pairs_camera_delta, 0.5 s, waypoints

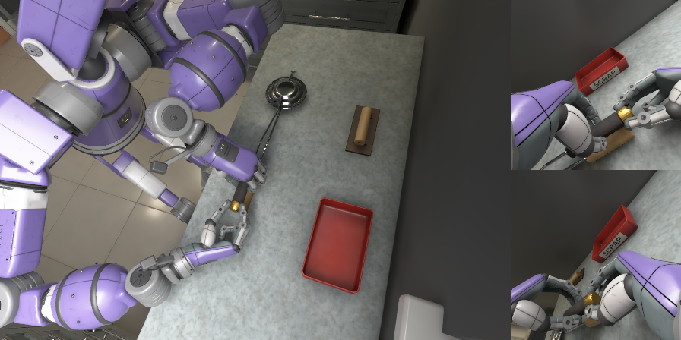R -44 83 609, 32 -87 38, 94 33 -4, 13, tips 15 31 124, 25 61 126, 6 56 125, -10 42 57. L -25 32 623, 16 44 89, -93 -23 28, 19, tips 15 -28 124, 20 -62 125, 4 -62 125, -12 -62 121. Base. Camera 633, -16 -44 -89

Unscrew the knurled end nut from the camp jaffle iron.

R: position x=+0 y=+0 z=+0 rotation rx=-1.7 ry=+5.4 rz=-1.9 grip=-13 thumb thumb_x=-2 thumb_y=+5 thumb_z=-1 index index_x=-2 index_y=-6 index_z=-1 middle middle_x=+0 middle_y=-1 middle_z=-1 ring ring_x=+0 ring_y=+1 ring_z=-1 | L: position x=+0 y=+0 z=+1 rotation rx=+0.0 ry=-0.1 rz=-0.1 grip=-15 thumb thumb_x=+1 thumb_y=-13 thumb_z=-3 index index_x=+0 index_y=+7 index_z=-2 middle middle_x=+0 middle_y=+4 middle_z=-2 ring ring_x=-1 ring_y=+1 ring_z=-1
